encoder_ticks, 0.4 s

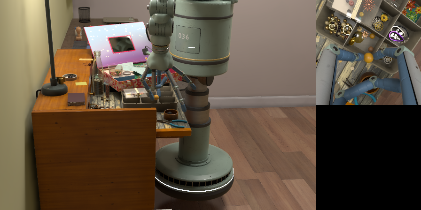R joints 14 30 -19 5 -2 26 -81, 563 113 58, -13 -8 -99, -27 96 -4, 182, tips 0 -24 191, 24 -8 192, 84 116 167, -84 115 167, 37 12 116. Torso joints 231. Camera 1848 879 641, -79 -48 -38, -52 85 2
2213,2394,1828,2105,2026,2343,1130,182,0,-24,191,24,-8,192,84,116,167,-84,115,167,37,12,116,231

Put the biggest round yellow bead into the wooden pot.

2218,2415,1833,2075,2102,2347,1095,182,0,-20,190,17,-5,190,84,116,167,-84,115,167,37,12,117,232
